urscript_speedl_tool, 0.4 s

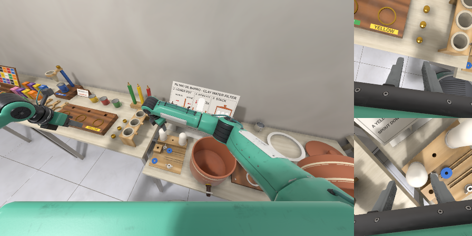R -100 600 466, 14 98 14, 69 0 -72, 63. L -479 436 350, 9 91 42, 98 0 -21, 35. Base. Head 0 48. Camera 769, 0 75 67, 100 0 0

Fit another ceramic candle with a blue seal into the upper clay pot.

speedl(in_tool([-0.001, 0.003, 0.021, 0.00, 0.00, 0.00]), a=5) # right
rq_move(108) # right
speedl(in_tool([-0.002, -0.002, 0.000, 0.00, 0.00, 0.00]), a=5) # left
rq_move(175) # left
set_base([0.000, 0.000, 0.000])
set_head([0.00, 0.00])
